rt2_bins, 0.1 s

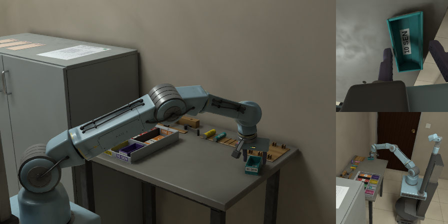R 707 -312 42, 24 9 -97, 34 -94 0, 56. Base. Camera -616 -1030 724, 73 60 -32, 63 -78 -1

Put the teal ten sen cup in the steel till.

0 128 128 126 128 128 128 57 128 128 128
